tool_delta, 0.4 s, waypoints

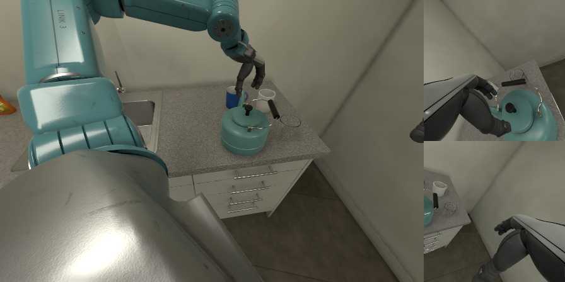R 274 119 158, 0 100 0, 82 0 57, 96, tips 15 -12 123, 21 106 124, 4 106 125. L 115 264 474, 1 100 1, -77 1 -64, 64, tips 15 -7 124, 21 -86 125, 4 -86 125. Camera 518, 0 73 68, 100 0 0

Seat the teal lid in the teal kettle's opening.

R500500500 L500518478498500500501t500500500i500500500
